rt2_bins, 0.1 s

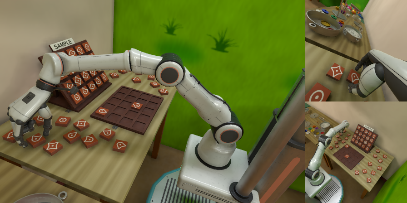R 748 318 27, 1 2 -100, 27 96 3, 36, tips 22 26 176, 21 106 178, 9 62 105, -14 57 94, -30 55 84. Base. Camera 229 711 602, 19 -82 -55, -94 -31 14

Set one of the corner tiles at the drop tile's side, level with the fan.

0 128 128 128 128 128 128 188 128 128 128 128 128 128 128 128 128 128 128 128 128 128 128 128 128 128
